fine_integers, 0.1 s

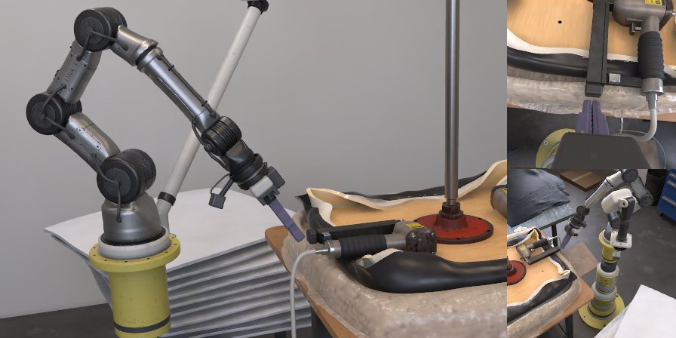R 282 145 54, 41 35 -84, 70 -71 5, 0. Camera 943 -994 529, -53 81 -25, 84 54 -6
28173,14497,5359,-26388,-11085,-8051,14

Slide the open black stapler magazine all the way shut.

27026,13511,7629,-26446,-11105,-7941,3486
